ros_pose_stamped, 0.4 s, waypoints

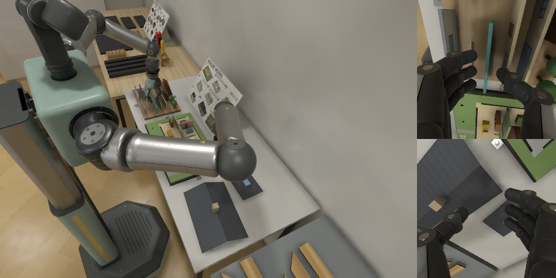R 462 -261 160, 0 0 -100, 75 66 0, 49, tips 0 -34 145, 23 32 146, 0 33 147, -23 33 147. L 465 403 77, -8 1 -100, 99 -14 -8, 26, tips 0 23 145, 23 -21 146, 0 -21 146, -23 -21 146. Base. Camera 45 -717 995, 42 54 -73, 83 -55 7
right_pose: {position: {x: 0.4622, y: -0.2607, z: 0.1605}, orientation: {x: -0.411, y: -0.912, z: -0.002, w: 0.001}}
right_gripper: {position: 0.0492}
right_thumb: {thumb_x: 0.0000, thumb_y: -0.0340, thumb_z: 0.1449}
right_index: {index_x: 0.0230, index_y: 0.0322, index_z: 0.1464}
right_middle: {middle_x: 0.0000, middle_y: 0.0329, middle_z: 0.1466}
right_ring: {ring_x: -0.0230, ring_y: 0.0326, ring_z: 0.1466}
left_pose: {position: {x: 0.4650, y: 0.4028, z: 0.0768}, orientation: {x: -0.753, y: -0.657, z: 0.026, w: 0.031}}
left_gripper: {position: 0.0260}
left_thumb: {thumb_x: 0.0000, thumb_y: 0.0229, thumb_z: 0.1446}
left_index: {index_x: 0.0230, index_y: -0.0209, index_z: 0.1462}
left_middle: {middle_x: 0.0000, middle_y: -0.0208, middle_z: 0.1463}
left_ring: {ring_x: -0.0230, ring_y: -0.0209, ring_z: 0.1461}
base: {forward: 0.0000, left: 0.0000, turn_left: 0.000}

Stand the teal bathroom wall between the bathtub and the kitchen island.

right_pose: {position: {x: 0.4619, y: -0.2605, z: 0.1606}, orientation: {x: -0.411, y: -0.912, z: -0.002, w: 0.001}}
right_thumb: {thumb_x: 0.0000, thumb_y: -0.0336, thumb_z: 0.1448}
right_index: {index_x: 0.0230, index_y: 0.0321, index_z: 0.1462}
right_middle: {middle_x: 0.0000, middle_y: 0.0333, middle_z: 0.1466}
right_ring: {ring_x: -0.0230, ring_y: 0.0327, ring_z: 0.1465}
left_pose: {position: {x: 0.4639, y: 0.4031, z: 0.0616}, orientation: {x: -0.756, y: -0.653, z: 0.028, w: 0.027}}
left_gripper: {position: 0.0182}
left_thumb: {thumb_x: 0.0000, thumb_y: 0.0180, thumb_z: 0.1446}
left_index: {index_x: 0.0230, index_y: -0.0159, index_z: 0.1462}
left_middle: {middle_x: 0.0000, middle_y: -0.0158, middle_z: 0.1463}
left_ring: {ring_x: -0.0230, ring_y: -0.0169, ring_z: 0.1461}
